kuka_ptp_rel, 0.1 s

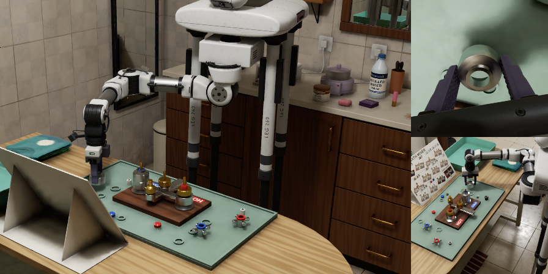R joints 85 91 -91 100 -90 88 88, 665 -299 60, 1 0 -100, -96 -29 -1, 52. Torso joints 609. Base. Camera 2271 661 935, -88 -31 -36, -35 94 3

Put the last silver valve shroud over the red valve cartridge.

PTP_REL {A1 -0.78, A2 1.21, A3 1.36, A4 1.56, A5 1.48, A6 0.97, A7 2.42}
GRIP(40.6)
